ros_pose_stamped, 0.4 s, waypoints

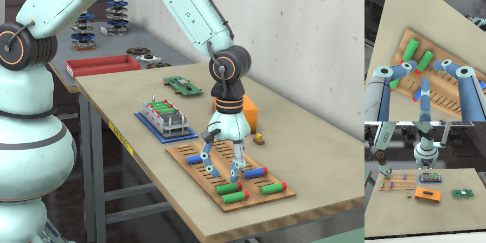R 342 -409 57, 1 -6 -100, 0 100 -6, 36, tips 0 -26 147, 23 13 146, -22 13 146. Base. Camera -205 -1324 629, 39 83 -39, 91 -42 2
pose: {position: {x: 0.3424, y: -0.4086, z: 0.0573}, orientation: {x: 0.002, y: 1.000, z: -0.030, w: 0.003}}
gripper: {position: 0.0362}
thumb: {thumb_x: 0.0000, thumb_y: -0.0265, thumb_z: 0.1468}
index: {index_x: 0.0227, index_y: 0.0129, index_z: 0.1465}
middle: {middle_x: -0.0223, middle_y: 0.0127, middle_z: 0.1462}
base: {forward: 0.0000, left: 0.0000, turn_left: 0.000}

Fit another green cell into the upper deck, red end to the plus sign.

pose: {position: {x: 0.3441, y: -0.4060, z: 0.0336}, orientation: {x: 0.002, y: 0.999, z: -0.037, w: 0.001}}
index: {index_x: 0.0226, index_y: 0.0129, index_z: 0.1465}
middle: {middle_x: -0.0224, middle_y: 0.0128, middle_z: 0.1461}
